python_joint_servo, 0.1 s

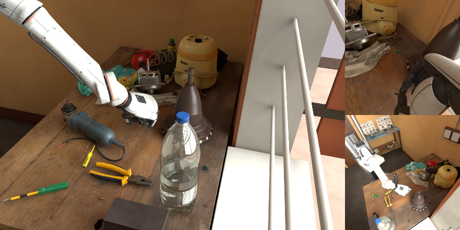R joints 13 52 86 58 41 -89, 751 1 796, -9 33 -94, 96 27 0, 0, tips 24 55 155, 27 75 157, 10 62 95, -14 58 85, -30 58 77. Torso joints 534. Base. Camera 711 -999 1511, 14 81 -56, 99 -15 3
arm.servo_j([0.231, 0.902, 1.503, 1.009, 0.709, -1.548])
arm.gripper.move(0.000)
arm.move_thumb(0.024, 0.055, 0.155)
arm.move_index(0.027, 0.075, 0.157)
arm.move_middle(0.010, 0.062, 0.095)
arm.move_ring(-0.014, 0.058, 0.085)
arm.move_little(-0.030, 0.058, 0.077)
torso.move(0.534)
base.move(0.000, 0.000, 0.000)

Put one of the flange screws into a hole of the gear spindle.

arm.servo_j([0.231, 0.784, 1.523, 0.866, 0.761, -1.406])
arm.move_thumb(0.024, 0.058, 0.154)
arm.move_index(0.027, 0.070, 0.154)
arm.move_middle(0.010, 0.063, 0.093)
arm.move_ring(-0.014, 0.060, 0.083)
arm.move_little(-0.030, 0.058, 0.076)
